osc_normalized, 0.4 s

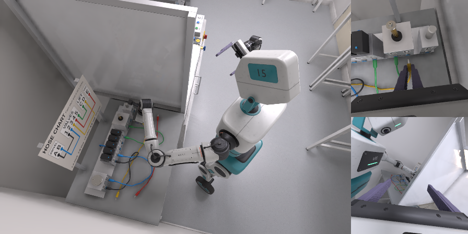R 341 -171 353, 11 99 -7, 92 -8 39, 128. L 570 365 61, 28 18 -94, 52 -85 -1, 12. Base. Camera 8 609 1243, 30 -33 -89, -72 -69 1

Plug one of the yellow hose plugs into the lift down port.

[0.000, 0.000, 0.000, 0.000, 0.000, 0.000, -1.00, 0.017, 0.011, -0.012, 0.000, 0.000, 0.000, 0.99, 0.000, 0.000, 0.000]
